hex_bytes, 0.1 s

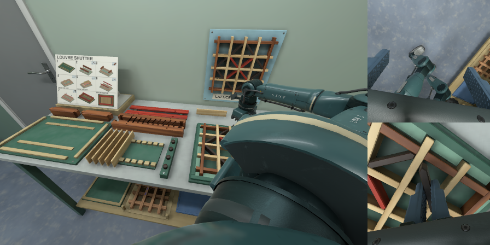R 266 432 502, 0 100 0, 81 1 58, 9. L -463 349 -203, 0 100 0, -11 0 99, 110. Base. Head -50 38. Camera 495, 0 62 79, 100 0 0

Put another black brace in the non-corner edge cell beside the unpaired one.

805804834800800800FFF800800800800800800000800800800800800
